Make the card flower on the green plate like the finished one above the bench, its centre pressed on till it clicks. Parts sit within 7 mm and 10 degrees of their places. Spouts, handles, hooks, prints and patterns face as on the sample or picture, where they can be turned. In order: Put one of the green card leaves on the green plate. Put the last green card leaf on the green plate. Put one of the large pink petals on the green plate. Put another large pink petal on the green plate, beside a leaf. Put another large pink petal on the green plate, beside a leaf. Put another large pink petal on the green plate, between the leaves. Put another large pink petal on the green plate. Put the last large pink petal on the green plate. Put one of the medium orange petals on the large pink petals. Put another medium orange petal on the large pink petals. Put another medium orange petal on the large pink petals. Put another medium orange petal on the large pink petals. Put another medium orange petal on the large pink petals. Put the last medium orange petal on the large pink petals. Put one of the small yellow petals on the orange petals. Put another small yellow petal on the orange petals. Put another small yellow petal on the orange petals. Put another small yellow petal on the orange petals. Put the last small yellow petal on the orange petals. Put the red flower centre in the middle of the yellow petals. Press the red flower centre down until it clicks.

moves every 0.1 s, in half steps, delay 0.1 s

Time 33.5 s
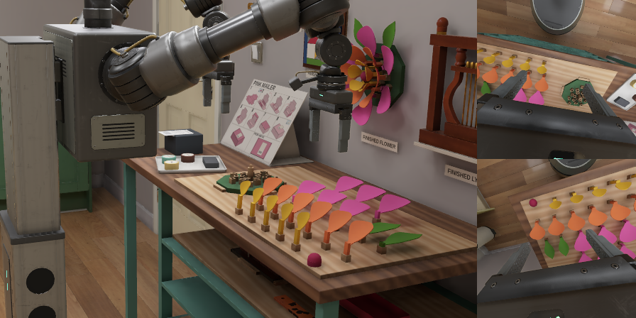C513 R551584637500600500458500591110e534501580 L485576705500600500457500590110e445467739

hold
R500496500 L500496500
R500486500e500486500 L500486500e500486500
R500472500e500472500 L500474500e500472500
R498460501e500460500 L498460501e500460500
R498452501e500456500 L497452499e496454501
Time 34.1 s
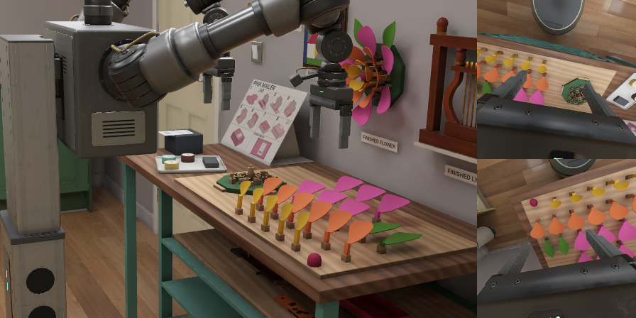C513 R551580637500600500458500591110e534496580 L485572705500600500457500590110e445462739

R498444501e497450499 L499444498e492450501
R500450500e497452499 L500450500e496454499
R500456500e500456500 L500456500e498456501
R500458500e500458500 L500458500e501458502
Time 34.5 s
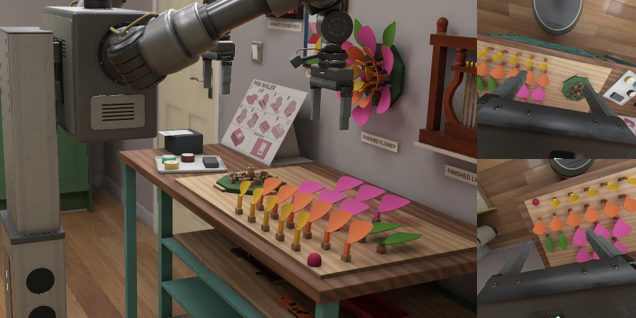C513 R551570637500600500458500591110e534486580 L485561705500600500457500590110e444452739

R500460500e502458499 L500460500e503458501
R500458500e500458500 L500458500e500456500
R500456500e500456500 L500456500e500456500
R500456500e500456500 L500456500e500458500
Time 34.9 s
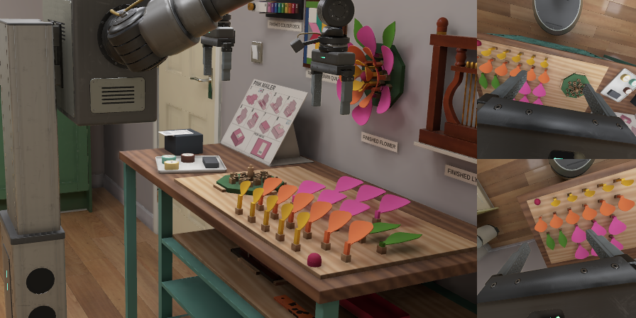C513 R551561637500600500458500591110e534477580 L485553705500600500457500590110e444443739

R498458501e500458500 L498458501e500458500
R500458500e500458500 L500458500e500458500
R500458500e500458500 L500458500e502458499
R500460500e502458499 L500460500e503458501
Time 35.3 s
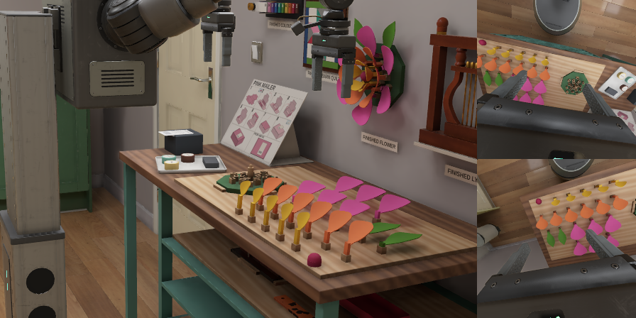C513 R551552637500600500457500591110e534468580 L485544705500600500457500590110e444435739

R498466501e504462501 L500466500e506460500
R500476500e504472501 L500478500e508470499
R500490500 L500490500
hold
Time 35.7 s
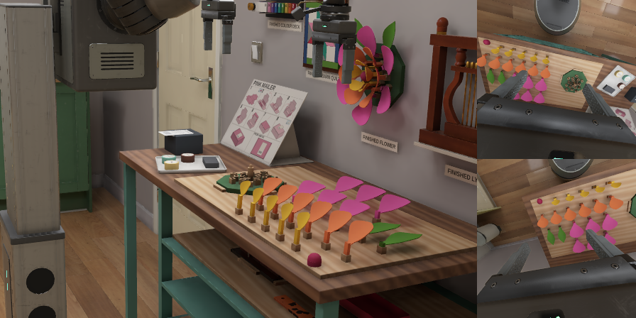C513 R551546637500600500457500591110e534463580 L485538705500600500457500590110e446428739

hold
hold
hold
B499500500
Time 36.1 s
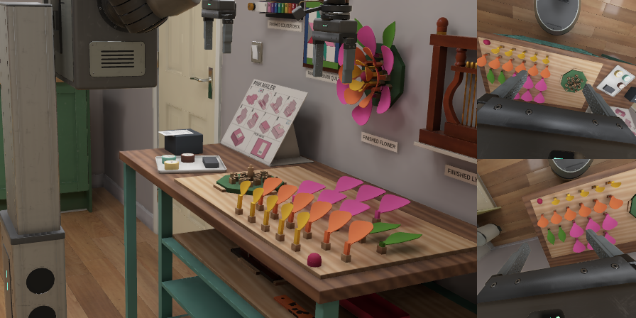C513 R551546637500600500457500591110e534463580 L485538705500600500457500590110e445429739

B493500498
B481500496
B468500493
B457500490
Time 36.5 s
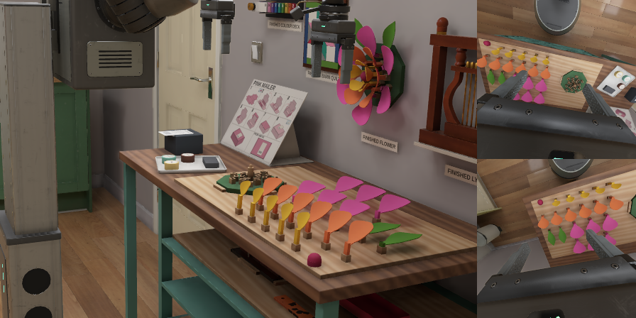C513 R548547635499600500458500591110e527463576 L482538703499600500458500591110e439429735

B448501487
B440501486
B436501487
B436501487
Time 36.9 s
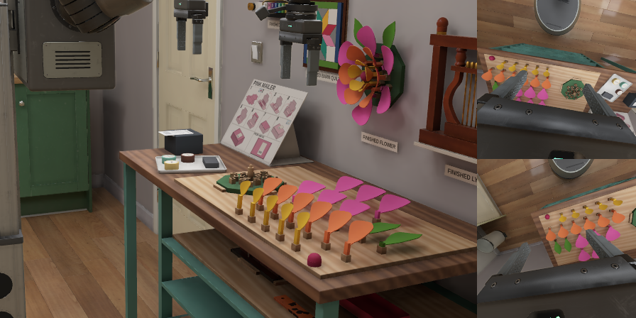C513 R524546619500600500462500592110e502463561 L461538689500600500461500592110e420429724

B438501486
B442501488
B448500490
B458500492
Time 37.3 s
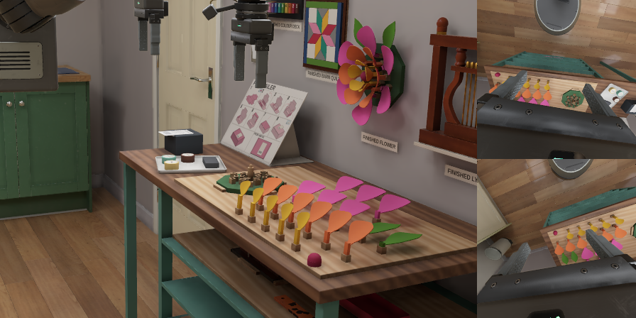C513 R499546604500600500465500594110e475463547 L439538677500600500465500594110e400429713

B469500492
B481500494
B493500496
B500500491
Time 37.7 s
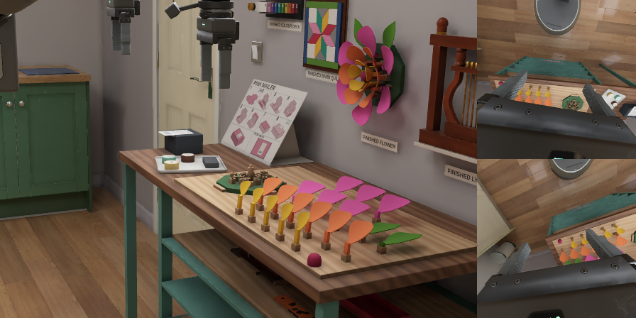C513 R487546597501600500467500594110e465463542 L428537671500600500467500594110e393429709

B501500477
B500500462
R495498491 B500500449
R491496488 L492496490 B500500439
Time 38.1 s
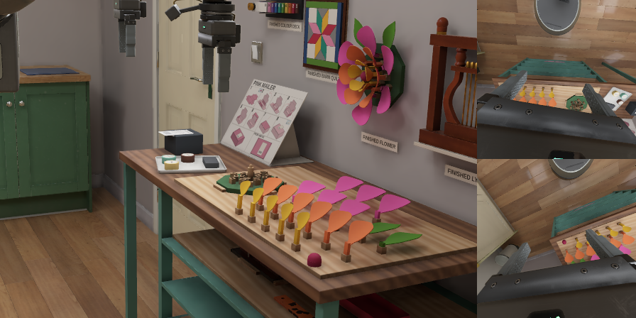C513 R487547587500600500475500597110e457463530 L434538666500600500474500597110e402429704

L497498491 B500500432
R501500497 B500500427
B500500427
B500500428
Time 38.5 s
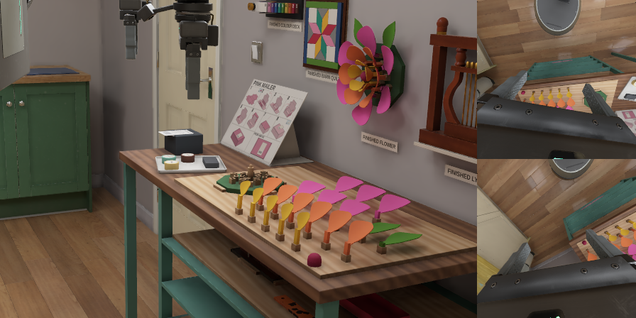C513 R475546557500600500495500600110e435463509 L440538645500600500495500600110e418429690

B500500432
B500500440
B500500450
B500500463
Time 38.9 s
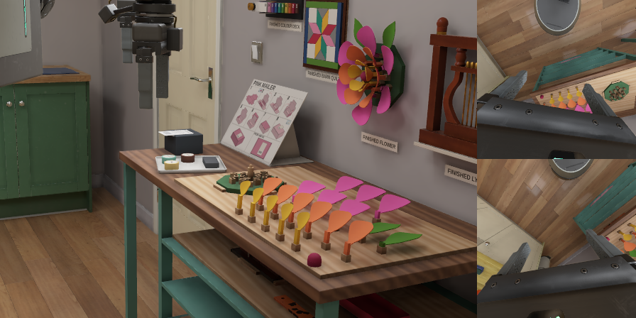C513 R461546534500600500514500599110e413463494 L443538626500600500514500599110e429429676

R502500506 L502500506 B500500477
R503500508 L503500508 B501500490
R503498509 B507500489
B517500477
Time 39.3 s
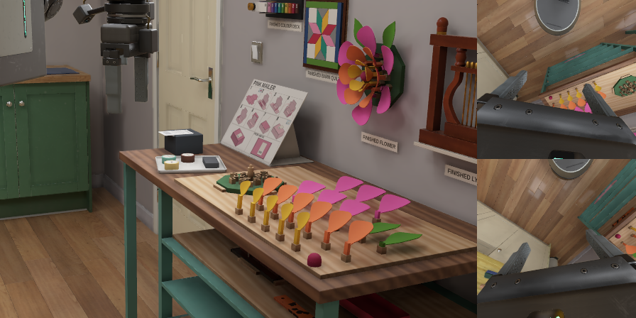C513 R455546527500600500521500598110e407463491 L443538621500600500520500598110e433429671

R503502497 B529499460
B539498445
R507508485 L510504486 B546497436
B549497432
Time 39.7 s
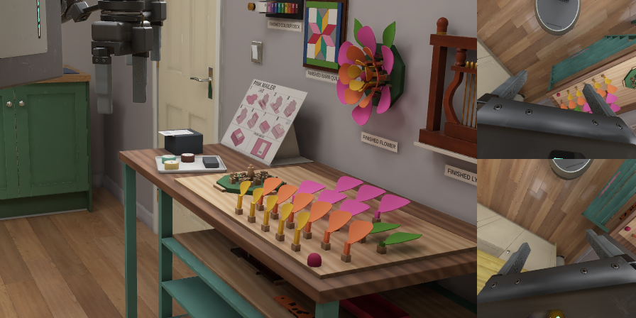C513 R454546511500600500533500594110e402463479 L455537606500600500533500594110e455429653

B549497432
B547497435
B541498442
B533498453
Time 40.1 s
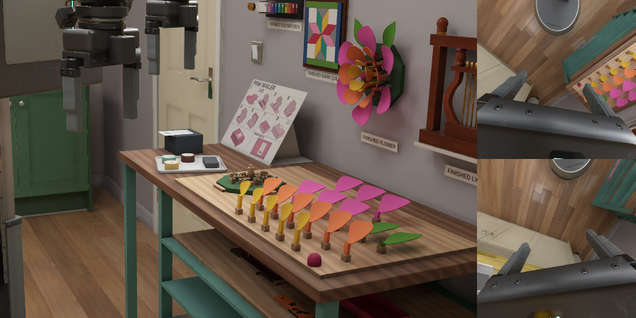C513 R451546484500600500552500586110e392463465 L470538576500600500551500586110e478429626

B523499467
R499498503 B512499484
R500496506 L496498508
R498494511
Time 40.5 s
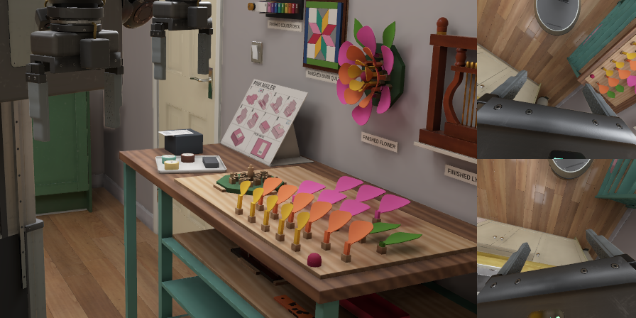C513 R447547473500600501558500581110e389463461 L474538563500600501558499581110e484429616

hold
hold
hold
hold
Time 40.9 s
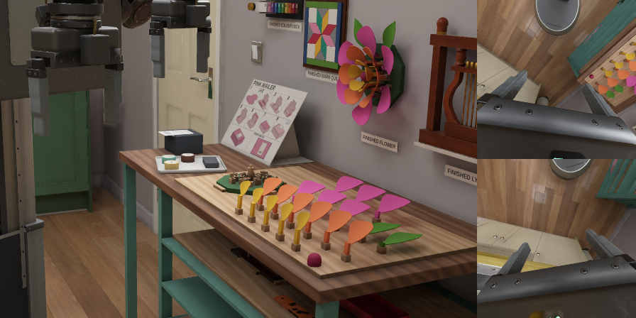C513 R447546475500600500558500581110e389463461 L473538566500600500558500581110e484429616

R501502497 L501500497
hold
hold
hold
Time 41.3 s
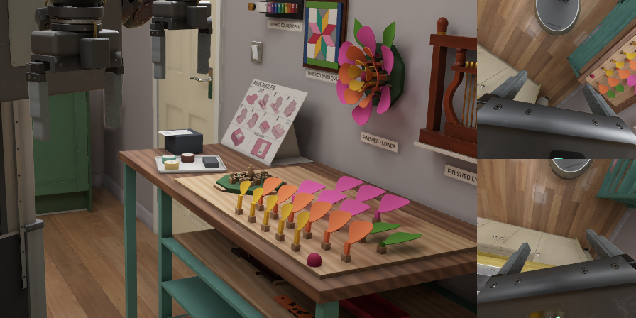C513 R447546474500600500558500581110e389463461 L474538565500600500558500581110e484429616

B500500500
L500502494
L498502490497496503500
L495504487494492506500
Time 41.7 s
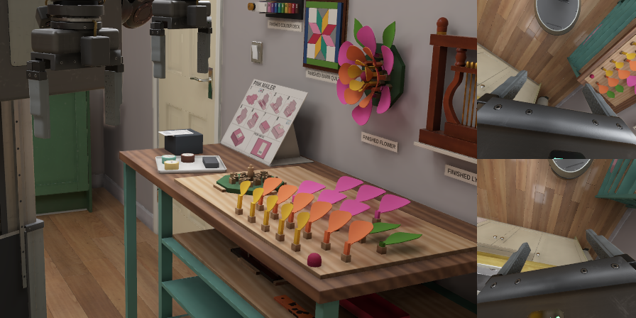C513 R447546474500600500558500581110e389463461 L474538565500600500558500581110e485429616

L494504483491488510500
L493506475490484512500e537524502
L492506467488480515500e548532504
L492508460485474518500e553540506
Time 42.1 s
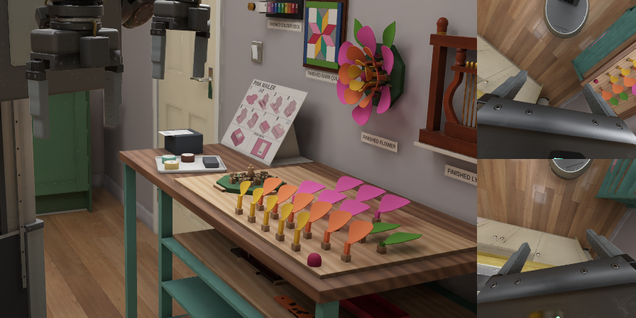C513 R447546475500600500558500581110e389463461 L472539560493600493550509586110e492433617

L494508453484470521500e559544511
L497506450484464525500e564552513
L500504447481458530500e567562516
L507504444481452535500e571570521
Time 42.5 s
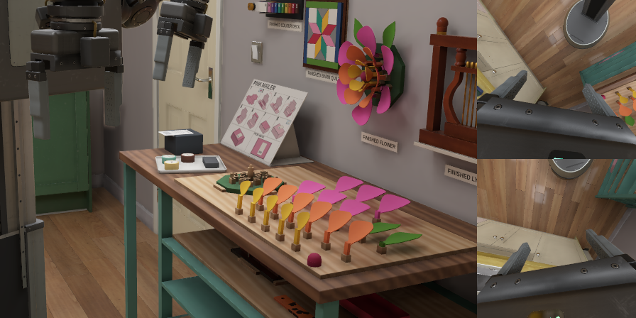C513 R447546474500600500558500581110e389463461 L471540550480596479526525593110e504444619

L518504443481448537500e571578525
L528504443485442540500e572588529
L542506445486436543500e570598536
L558508447487430547500e564604543
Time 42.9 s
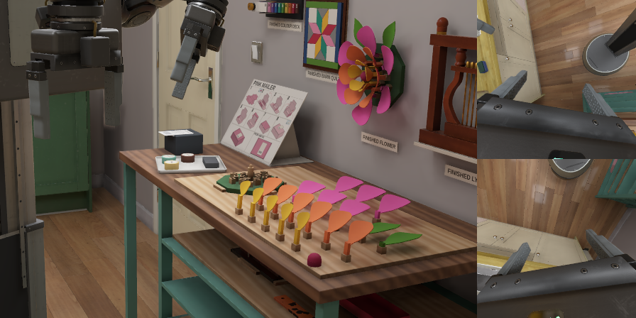C513 R447546474500600500558500581110e389463461 L475541538468585458480537591110e519461625

L573514455489426553500e559612551
L592522465490420555500e551614558
L611534479493414558500e544618569
L630548496496412559500e533620575
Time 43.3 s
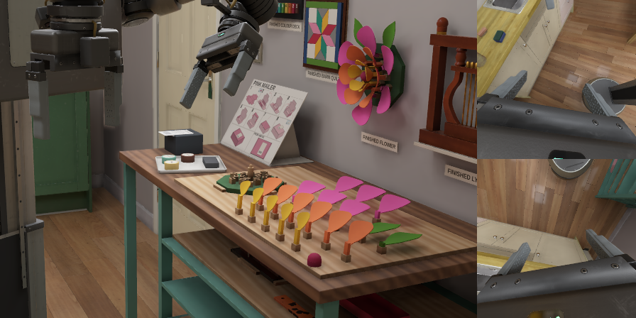C513 R447546474500600500558500581110e389463461 L492545530469569435425524561110e529485636

L646566515498408560500e523622581
L655580540498404560500e510618588
L661594563501400561500e499614596
L658604585501398561500e488604591
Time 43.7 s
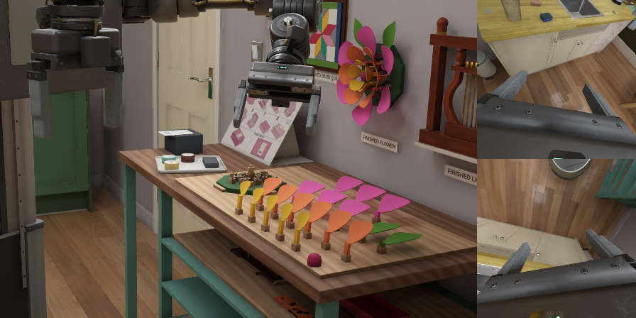C513 R447546474500600500558500581110e389463461 L522559534491559420401484499110e532509654

L644602593498400558500e480592581
L623594587493400558500e476586564
L598578567485400559500e473588544
L570554534477404559500e474586518
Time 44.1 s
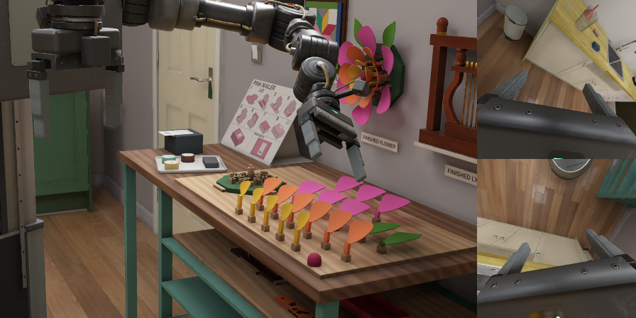C513 R447546475500600500558500581110e389463461 L550580552523560424440447440110e528527668

L545534507468408558500e475584496
L528520490462412559500e473586478
L519516487457414558500e468590471
L520514497455412557500e464588471
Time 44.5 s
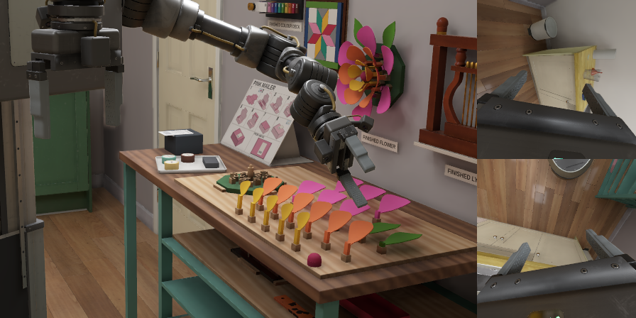C513 R447546474500600500558500581110e389463461 L560587555545558432512421440110e522545665

L524518513452410556500e457588475
L532518531449406553500e452584479
L542516551449404548500e449578482
L552506568449402542500e452568483
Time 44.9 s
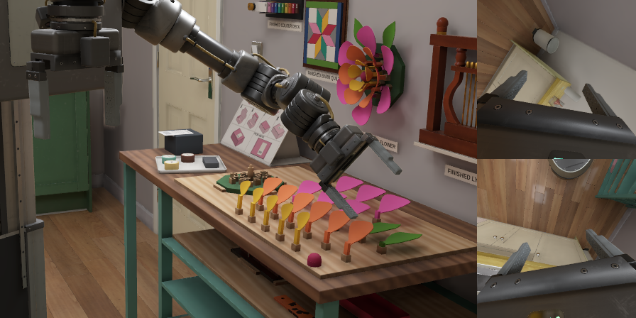C513 R447546474500600500558500581110e389463461 L566591559562559448567426495110e512562661

L558500583452400537500e454558485
L557500599454400531500e459550485
L550500609457402528500
L538506616460406525500
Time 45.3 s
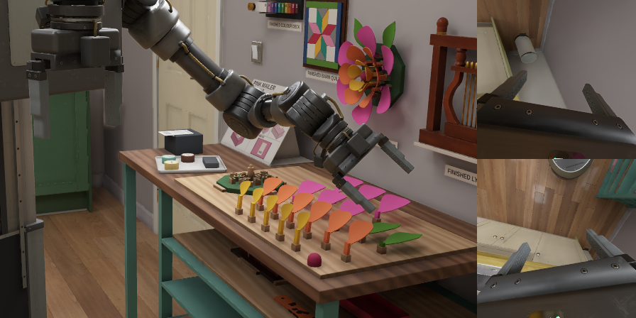C513 R447546474500600500558500581110e389463461 L577592577573563476561454565110e503573658

L525512616463410526500
L508518612466416525500
L495524604471422525500
L484526591477430523500
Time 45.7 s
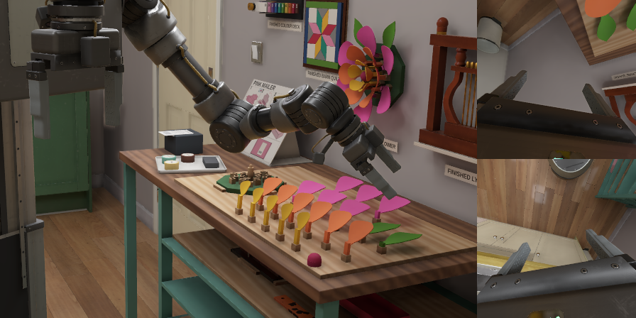C513 R447546474500600500558500581110e389463461 L581595601566575503513484598110e497579655

L477530576478438523500
L473528565482444521500
L472526553485454518500
L476520540488464515500
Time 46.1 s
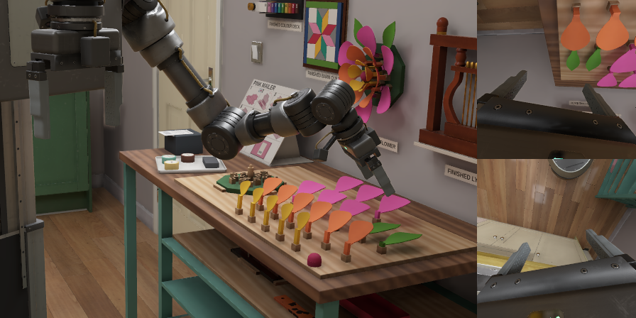C513 R447546474500600500558500581110e389463461 L576602617548586517472497596110e493582654

L479516531491472512500
L483512519495480508500
L491506510498490505500
L497502503
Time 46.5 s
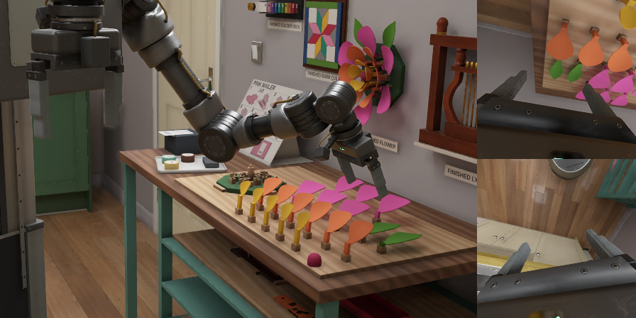C513 R447546474500600500558500581110e389463461 L572605623538590519455500589110e491583654

hold
L500498500500500500500
hold
hold
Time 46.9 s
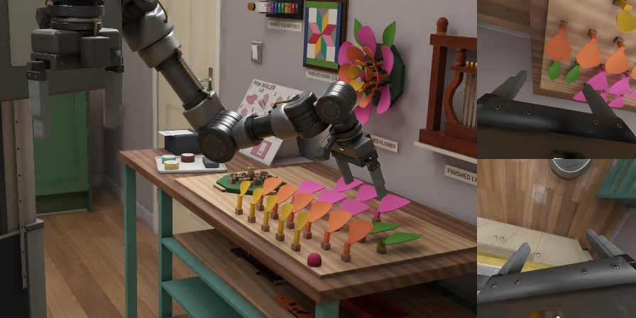C513 R447546474500600500558500581110e389463461 L572605623537591519455500589110e491583654

L500500500
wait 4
L503510503498500501460
L508522505497500503460
L519538510494500506460
L529550515491502512500
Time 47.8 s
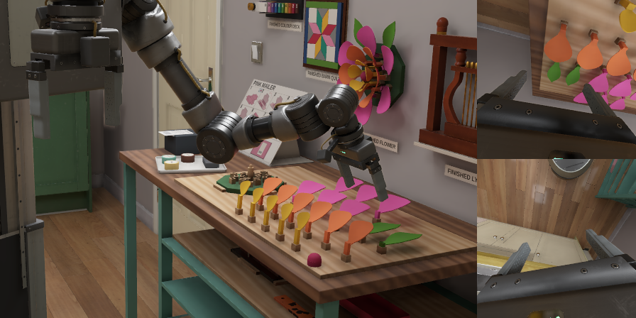C513 R447546474500600500558500581110e389463461 L574610624535592517455501589096e491584652

L535566519491504516460
L536578523492504518460
L528586520492500518460
L523582515493498517461
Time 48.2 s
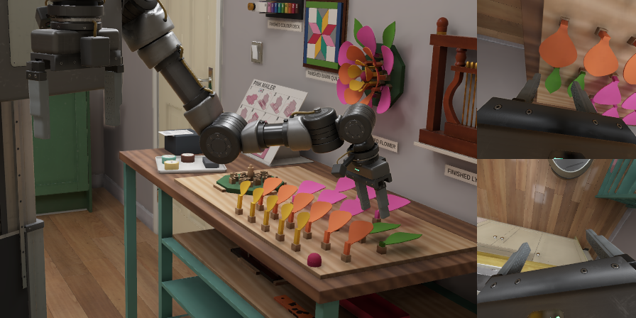C513 R447546474500600500558500581110e389463461 L580625629524597511456501590046e494582645

L513570508495498515500
L508552504495500510500
L503536501496500508500
L500520500
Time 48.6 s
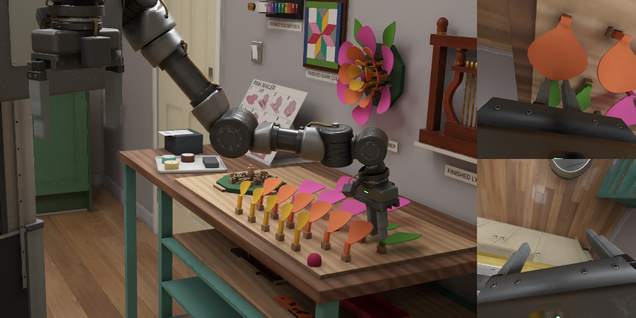C513 R447546474500600500558500581110e389463461 L582637630515599508455500589022e499578642

L500508500
L500504500500500500500
hold
hold
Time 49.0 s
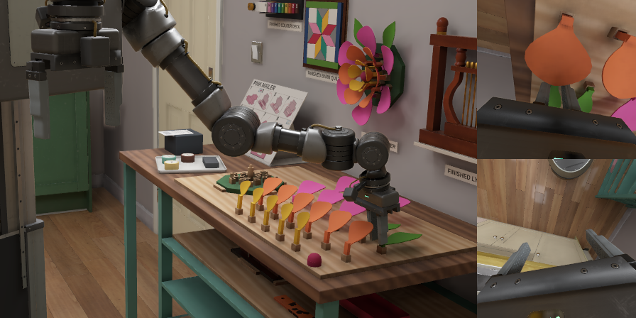C513 R447546474500600500558500581110e389463461 L583638630514599507455500589022e499578642

hold
L501504502498500501500
L503510501
L503512501
L503510501500500500496
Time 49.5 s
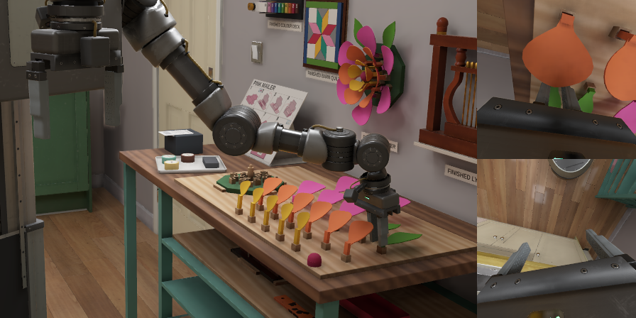C513 R447546474500600500558500581110e389463461 L583640630514599507455500589022e500577642

L501508502
L500504500
L500502500500500500496
hold
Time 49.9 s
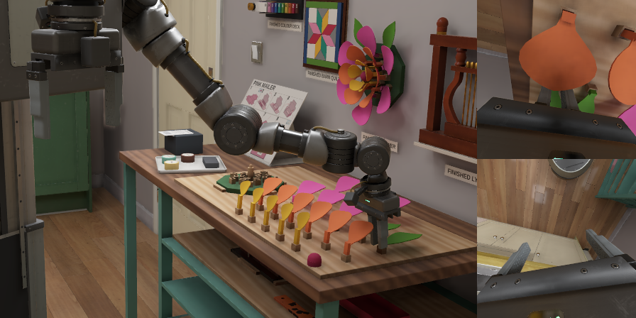C513 R447546474500600500558500581110e389463461 L583641630514599507455500589014e500577642

L500500500500500500496
hold
hold
L500500500500500500497
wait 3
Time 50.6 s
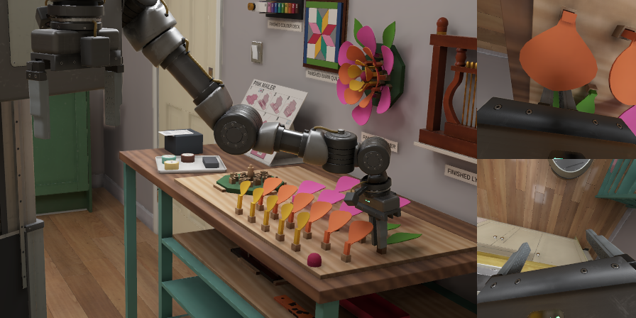C513 R447546474500600500558500581110e389463461 L583641630514599507455500589010e500577642

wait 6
L501490502
L501478502
L503464501
L501454504501502497500
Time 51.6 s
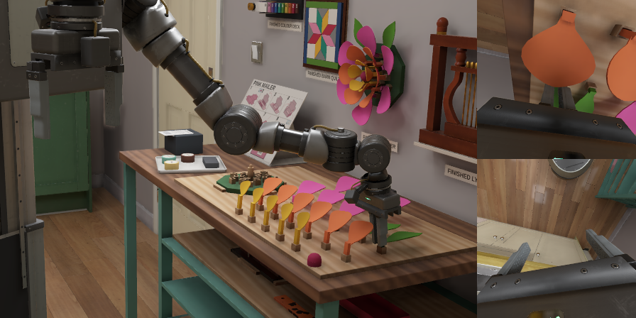C513 R447546474500600500558500581110e389463461 L583638630514599507455500589010e500577642

L497446514504504494500
L484446527505506490500
L466450548508506487500
L450452569510504486500
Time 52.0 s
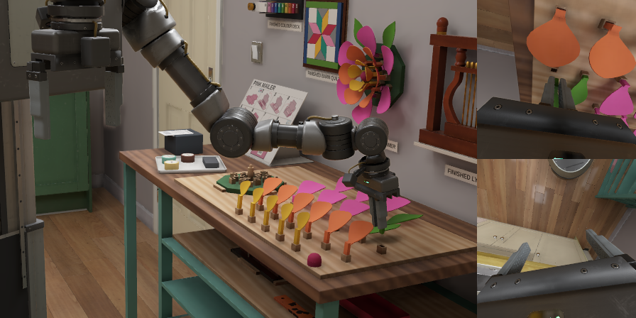C513 R447546474500600500558500581110e389463461 L582628634519598509458500591010e494582647

L441458583510502488500
L436466589510502488500
L436474589509504488500
L438476593507504491500
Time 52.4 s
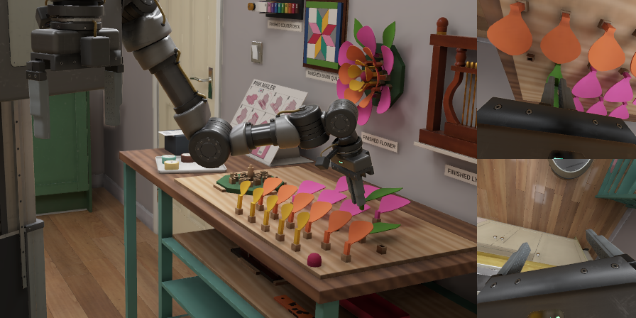C513 R447546475500600500558500581110e389463461 L569619650529595515460498592010e479590658

L442480593505506492500
L442484593505508492500
L445486596504510494500
L448488597504512494500
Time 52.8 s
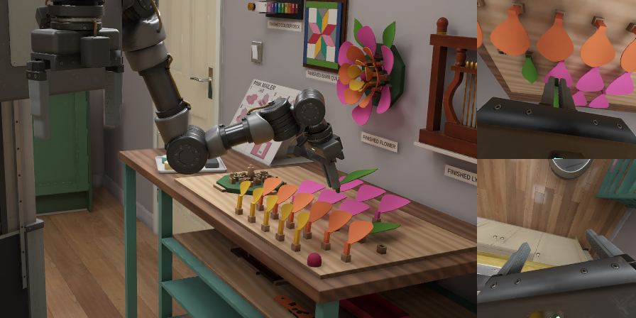C513 R447546474500600500558500581110e389463461 L557615669536592516465497594010e465595661

L451492599502514495500
L453494600503514497500
L456496601501514497500
L459498604501516497500e548486451
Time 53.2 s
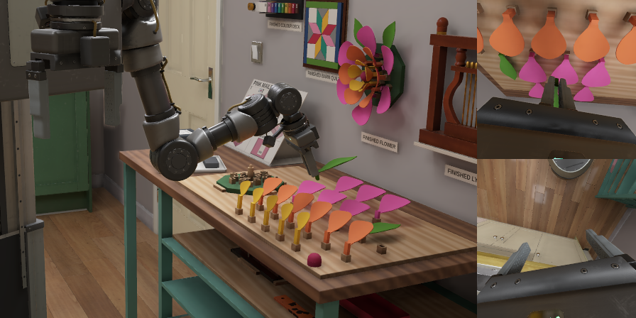C513 R447546474500600500558500581110e389463461 L547613690540591514474497597010e464597650

L460502602500516500500e564478471
L463504603501516502500e568474501
L465506604501516502500
L468510605499514503500
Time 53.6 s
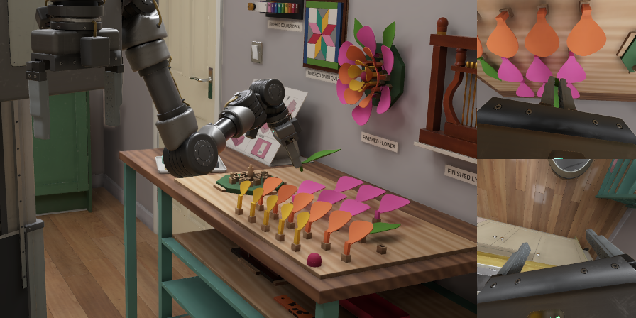C513 R447546474500600500558500581110e389463461 L539613711542590509486497599010e478591647

L471512608499514504500
L475512607498512505500
L479516606498510507500
L481518607499508509500
